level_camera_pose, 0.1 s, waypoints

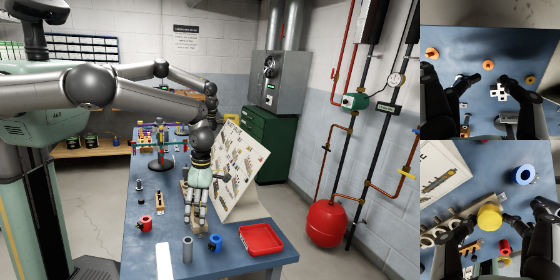R -11 475 662, 1 100 -2, -17 -2 -99, 41, tips 0 -31 145, 23 78 145, 0 28 146, -23 78 145. L 18 488 1269, -1 100 -1, 21 0 -98, 33, tips 0 27 145, 23 -100 131, 0 -24 146, -23 -100 131. Base. Camera 564, 2 35 94, 100 -5 0
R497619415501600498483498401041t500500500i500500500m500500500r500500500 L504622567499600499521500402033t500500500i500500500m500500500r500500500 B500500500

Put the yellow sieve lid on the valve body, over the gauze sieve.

R497620415501600498483498401025t500510498i500501500m500485496r500501500 L504622567500600500520500402034t500501500i500497497r500497497
